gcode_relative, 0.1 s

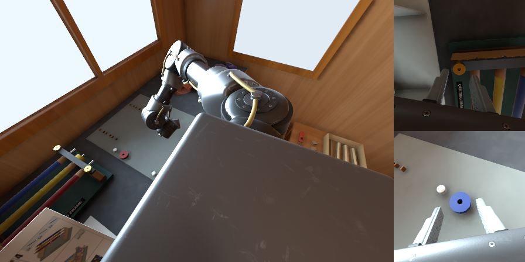R 461 -496 51, 42 -57 -70, -80 -60 0, 58. L 601 236 171, 0 0 -100, 94 -34 0, 37. Base. Head -64 53. Camera 83 -67 705, 26 -55 -80, -90 -44 0

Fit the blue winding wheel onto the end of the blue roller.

T1 G91 G1 X2.9 Y-4.2 Z-4.9
